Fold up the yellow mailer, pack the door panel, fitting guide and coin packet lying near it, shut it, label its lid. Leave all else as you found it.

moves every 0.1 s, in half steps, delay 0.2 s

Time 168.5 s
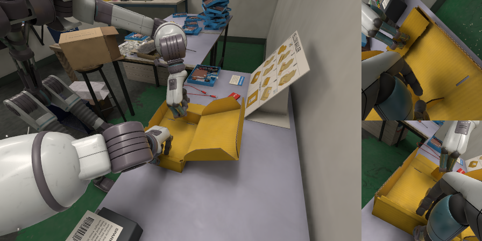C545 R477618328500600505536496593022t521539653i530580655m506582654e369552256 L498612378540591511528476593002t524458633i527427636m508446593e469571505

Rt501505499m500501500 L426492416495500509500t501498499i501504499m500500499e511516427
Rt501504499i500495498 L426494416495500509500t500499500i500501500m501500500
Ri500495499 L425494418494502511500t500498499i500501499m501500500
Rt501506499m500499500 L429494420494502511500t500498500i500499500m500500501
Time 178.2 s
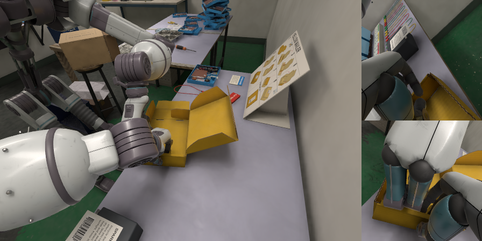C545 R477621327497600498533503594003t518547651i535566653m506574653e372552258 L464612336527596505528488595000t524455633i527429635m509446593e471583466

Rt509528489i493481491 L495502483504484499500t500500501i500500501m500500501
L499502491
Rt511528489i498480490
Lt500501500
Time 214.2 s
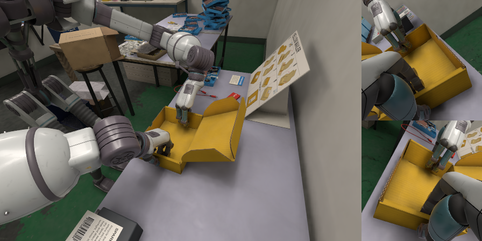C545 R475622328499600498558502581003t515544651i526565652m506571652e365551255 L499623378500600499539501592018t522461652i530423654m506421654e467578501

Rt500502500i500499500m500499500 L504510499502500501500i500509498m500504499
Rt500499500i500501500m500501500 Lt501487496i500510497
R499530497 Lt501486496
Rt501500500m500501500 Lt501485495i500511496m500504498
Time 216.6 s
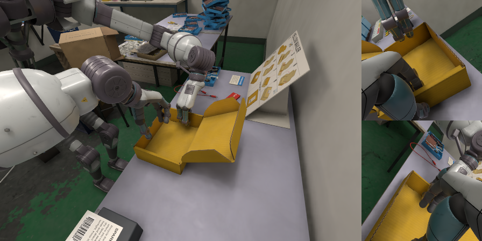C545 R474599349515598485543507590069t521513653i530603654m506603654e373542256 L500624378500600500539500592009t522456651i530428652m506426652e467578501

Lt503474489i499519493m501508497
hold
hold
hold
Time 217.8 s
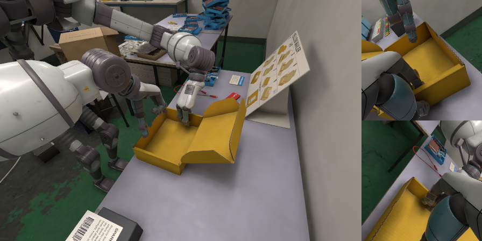C545 R473598352518597484540508591082t521488652i522628653m508554600e376542257 L500624378500600500539500592004t522454651i531431653m506429652e467578501

Rm500501496
R505504515t500508502i500491502
R517514548t500512502i500488502
R528524578501500498500t500513501
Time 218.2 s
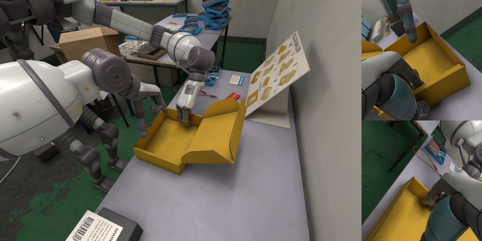C545 R473598352518597484540508591085t522486652i522629653m509554593e376542257 L500624378500600500539500592004t522454651i531431653m506429652e467578501

R534528590t500507500i500494500e573526541
R532528590501502496500i499495500e571526544
R531526587t500501500i500499500e567526545
R526532575503500497500t499509501i500492501m500500498e555532543
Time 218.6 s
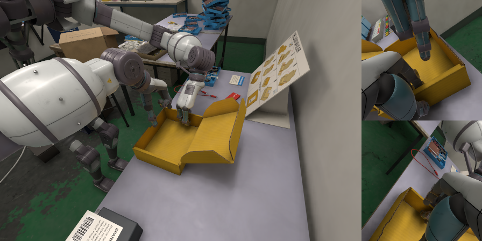C545 R479604370518597484541507591064t522500653i522615655m509554593e391548266 L500624378500600500539500592003t522454651i531431653m506429652e467578501

R521542550t499502500i500499500m500500501e532530530
R510556525t500503500i500496500m500500499e511532517
R504558506t500497499i500503499m500500501e499530510
R502554501501500498500e494528506
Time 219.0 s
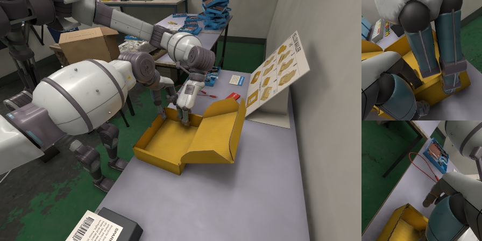C545 R483610381519597485541506591058t521505654i521611655m509554593e399552272 L500624378500600500539500592004t522454651i531430653m506429652e467578501

R503530499t500498500
Ri500501500
hold
hold
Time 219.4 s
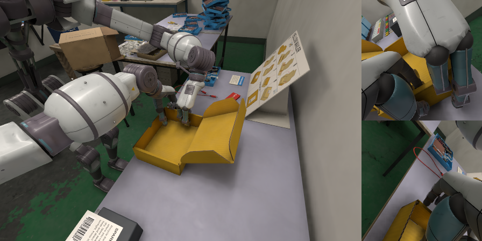C545 R484619382520597486541505591061t521502653i521613654m509554593e398557274 L500624378500600500539500592004t522454651i531430653m506429652e467578501

hold
hold
R501500498
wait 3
R501508498
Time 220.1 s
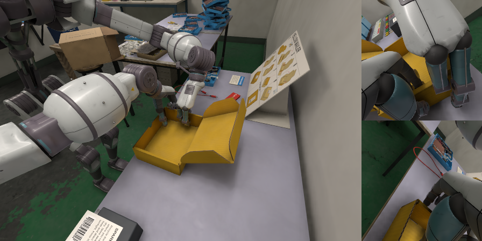C545 R484619381520597486541505591061t521502654i521613654m509554593e398557273 L500624377500600500539500592004t522454651i531431653m506429652e467578501

R501524498
R499542497
R499548496500502500500
R496554492
R494550492m500501505 Lt504474489i498519491m500509496
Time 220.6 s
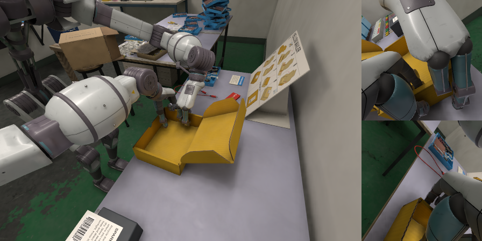C545 R484621382521597486541504591061t521502654i521613654m509554590e397559274 L500624378500600500539500592004t522453651i531430653m506429652e467578501

R493548489m499501505
R493546489m499501506
Rm499501507
Rm499500508
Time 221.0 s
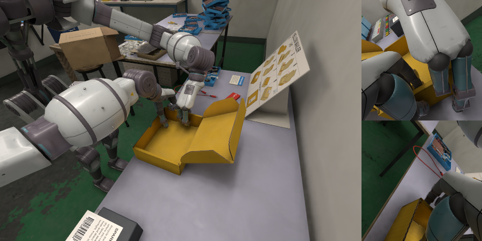C545 R484622382522597488542502591061t521502654i521613654m509555586e396560273 L500624378500600500539500592003t522453651i530430653m506429652e467578501

Rm499500509
Rm500500510
hold
Rm500501511 L504504499
Rm499500511
Rm499500512
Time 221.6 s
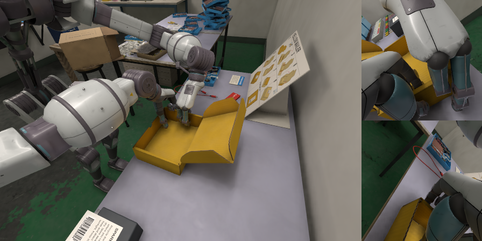C545 R484622382523597488542502591061t521502654i521613654m509555588e396560273 L499624378500600500539500592003t522453651i530430653m506429652e467578501

Rm499501513 L503504499
Rm499501513 L504504499
Rm499502513
hold
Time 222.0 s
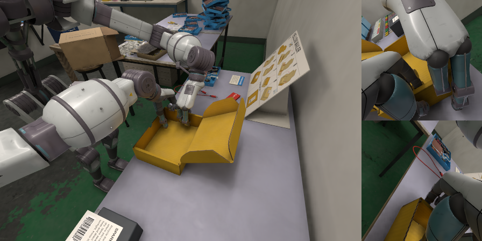C545 R484621382523597488542501591060t521502654i521613654m509553591e396560273 L500624378500600500539500592004t522453651i530430653m506429652e467578501

hold
R498512493i500499500m500503507 Lt503479492i499516493m501508496
R498474493t500501500m500502505 Lt501492498i499506498m500503499
R500442489t500500499i500501500m500501501 Lt500501500i500499500m499500500
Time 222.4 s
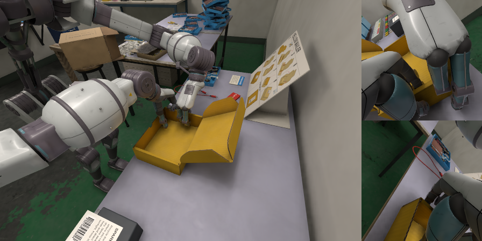C545 R484621381523597488542501591060t521502654i521613654m508552593e395560273 L500624378500600500539500592004t522453651i530430653m506429652e467578501

R496418482496500505500t500497500i500503500m500500496e507446486 Lm500499500
R484424454496502511500t500495500i500505500m500500496e490440475
R477440428498504518500m500500497e472446467 L500498500
R472448412499504521500e456452461 L500468500t500501500i500499500m500498500
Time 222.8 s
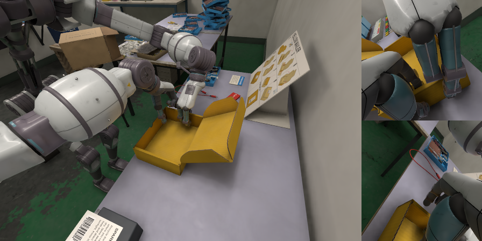C545 R483611379520597486542505591062t521502653i521614654m508554596e396554271 L500624377500600500539500592007t522455651i530428654m505428653e467578501

R468452406499504521500e455456465 L497434501t500502500i500498500m500497500
R466450403496504522500e453456466 L499410502t500507500i500493500m500494500
R466452403496504522500e454458469 L495412507503500499500t500511501i500488500m500490501
R468452404496504522500 L490418518512498496500t500513502i500487501m500488502
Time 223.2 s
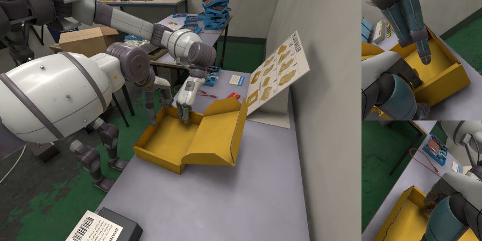C545 R478599362508598484543511590068t521498653i521618654m508554593e389544263 L500617378500600500539500592010t522457651i531427654m506425653e468576502

R471456409497504520500 L485424531522498493500t500513501i499488501m500487501
R480472442499502515500 L482424538525498490500t500513501i499489501m500488501
R491490478 L482432540525498490500t500511500i500490500m500490500
L489456526517498495500i500493500
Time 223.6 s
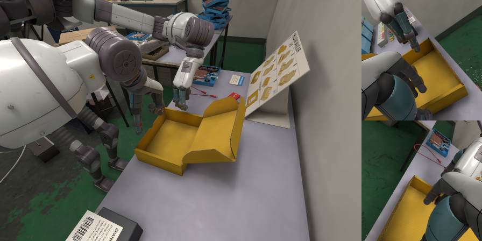C545 R471589343494598482543519588068t521498653i521618654m508554593e379536257 L498600382503600508538492592038t522471653i530412654m506412654e472567503

Lt500504500
L501502503
L500502500
hold
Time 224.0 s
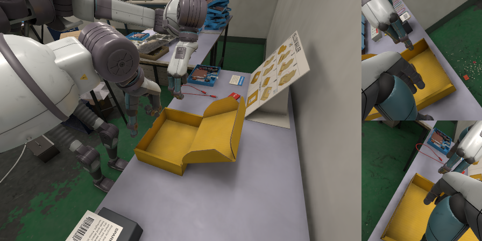C545 R469588340491598482543520588068t521498653i521618654m508554593e378536257 L495590388508598519536480591059t522481653i530402655m506402654e474560504

hold
L498500499
L497498501
R498502499 L497498501
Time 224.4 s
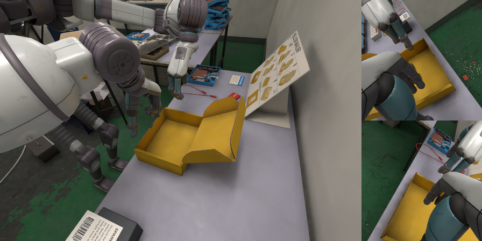C545 R469588340491598482543521588068t521498653i521618654m508554593e378535257 L495590388507598519537479591060t522482653i530402655m506402654e475560503

L497498501
hold
R500500500
hold
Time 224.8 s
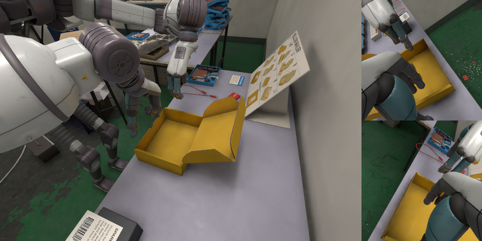C545 R469588340491598482543521588068t521498653i521618654m508554593e378536257 L495590388507598519537479591060t522482653i530402655m506402654e475560504

Lt500502501i500497501m500502499
Lt500509502i498488502m500518491
Lt500520501i495482501m501535472
Lt500524499i493476498m502537452
Lt500521497i494481496m502523453
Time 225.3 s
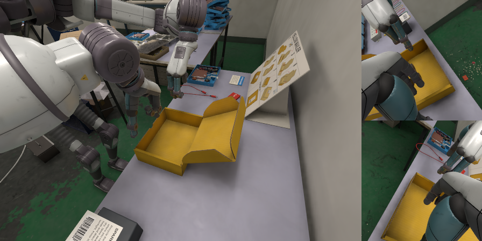C545 R469588340491598482543521588068t521498653i521618654m508554593e378536257 L495589388507598519537479591065t521489655i529393656m506415648e474560504

Lm501508475
Lm501503491
Lm500500495
Lm500499496
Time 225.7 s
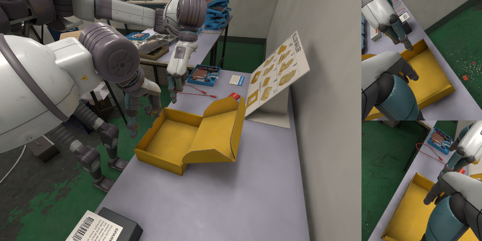C545 R469588340491598482543521588068t521498653i521618654m508554593e378536257 L495589388507598519537479591085t521513652i522371653m508446597e474560504

hold
Rt500498500i501502500m500500506
Rt500495500i504506500m499504526
Rt500491499i507510499m498531551
Rt500491499i507509499m498561552
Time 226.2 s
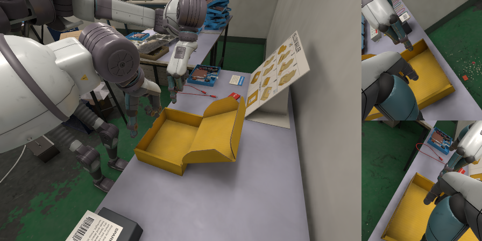C545 R469588340491598482543521588068t521497653i522618654m508554595e378536257 L495589388507598519537479591085t522514652i522370653m508446593e474560504

Rm499568530
Rm500537509
Rm500519499
hold
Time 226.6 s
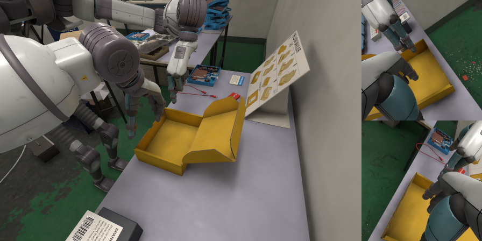C545 R469588340491598482543521588117t521487652i530630653m506620656e378536257 L495589388507598519537479591085t522514652i522370653m508446593e474560504

hold
hold
hold
L501500526500486500500t500493501i500509502
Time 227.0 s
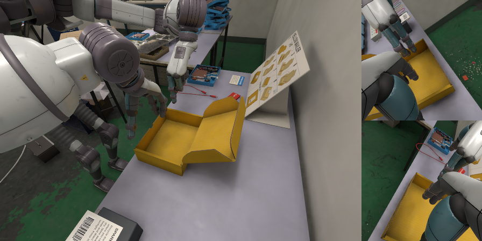C545 R469588340491598482543521588119t521487652i530630653m506630655e378536257 L495589388507598519537479591085t522514652i522370653m508446593e474560504

L502502554498472499500t500490501i500513502e478490569
L502508573498464499500t500488501i500514501
L500516577498464499500t500490500i500511500
L501526581498464499500t500490500i500510500
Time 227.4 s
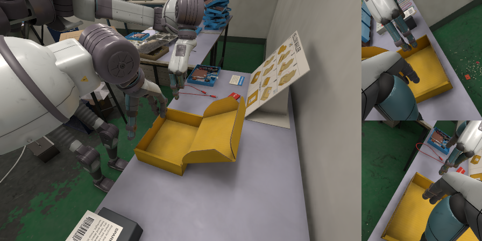C545 R469588339491598482543520588119t521487652i530630653m506630655e378536256 L495590395505598520524480595071t522505653i522382655m508446593e472559510

L502534585498464499500t500490500i500510498
L502536585498466499500t500490499i500506500
L501534581498466499500i500505495
L502534577498464499500
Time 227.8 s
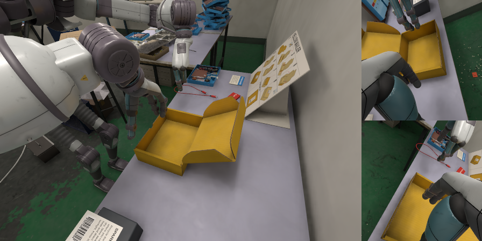C545 R469588340491598482543520588119t521487652i530630653m506630655e378536256 L495596414500598519496481598049t522491653i522396654m508446593e459557534

L502532577498464499500t500497496i500501498
L502534579498466499500t500494499i500503501m500500499e442464575
L499536580498466499500t500501500i500500499m501500500
L500540578498466499500t500500498i500499499m501500500
